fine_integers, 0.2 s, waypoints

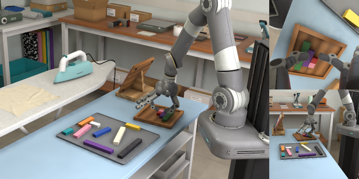R 266 -351 839, 13 -3 -99, 97 -20 14, 25, tips 0 -26 158, 30 122 159, 0 23 160, -30 123 158. Base. Camera 654 1381 1698, -13 -91 -39, -99 12 5
26569,-35113,83939,23506,19137,1277,2497,0,-2554,15761,3034,12224,15921,0,2273,16028,-3034,12328,15834,0,0,0

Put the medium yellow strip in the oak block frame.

31746,-32506,84029,19629,23310,1569,2496,0,-2545,15767,3034,12596,15549,0,2286,16020,-3034,12476,15692,25,0,0
